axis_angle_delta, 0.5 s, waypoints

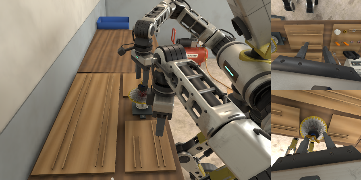R 422 -76 157, 1 -1 -100, 49 -87 1, 50. L 365 200 171, 1 0 -100, 15 99 0, 50. Base. Camera 428 584 554, 2 -82 -57, -100 -4 1

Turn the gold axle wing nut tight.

right position: 3.4 -1.9 0.0; rotation: 0.03 0.01 1.00 11.4
left position: 0.0 0.0 0.0; rotation: -0.75 0.67 -0.01 0.1
base: 0.0 0.0 0.0
